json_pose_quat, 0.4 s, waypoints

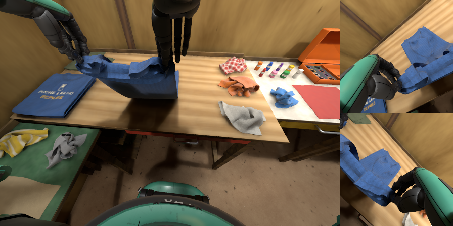R 385 44 1145, 1 0 -100, 97 24 1, 0, tips 18 45 122, 23 60 126, 4 59 126, -13 52 122, -28 54 109. L 387 264 1141, 0 1 -100, -100 1 0, 0, tips 17 -45 122, 22 -61 126, 4 -59 125, -12 -53 122, -28 -56 109. Base. Head 6 46. Camera 131 8 1282, 60 7 -80, 10 -99 -1
{"right": {"position": [0.385, 0.044, 1.145], "rotation": [0.003, 0.618, 0.786, 0.003], "gripper": 0.000, "thumb": [0.018, 0.045, 0.122], "index": [0.023, 0.060, 0.126], "middle": [0.004, 0.059, 0.126], "ring": [-0.013, 0.052, 0.122], "little": [-0.028, 0.054, 0.109]}, "left": {"position": [0.387, 0.264, 1.141], "rotation": [0.002, -0.704, 0.710, 0.003], "gripper": 0.000, "thumb": [0.017, -0.045, 0.122], "index": [0.022, -0.061, 0.126], "middle": [0.004, -0.059, 0.125], "ring": [-0.012, -0.053, 0.122], "little": [-0.028, -0.056, 0.109]}, "base": [0.000, 0.000, 0.000], "head": [0.101, 0.799]}

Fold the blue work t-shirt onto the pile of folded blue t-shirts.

{"right": {"position": [0.388, 0.044, 1.144], "rotation": [0.002, 0.618, 0.786, 0.001], "thumb": [0.019, 0.071, 0.108], "index": [0.020, 0.040, 0.118], "middle": [0.004, 0.048, 0.121]}, "left": {"position": [0.391, 0.264, 1.140], "rotation": [0.001, -0.704, 0.710, 0.005], "thumb": [0.019, -0.070, 0.108], "index": [0.019, -0.041, 0.117], "middle": [0.005, -0.049, 0.121]}, "base": [0.048, 0.000, -0.002]}
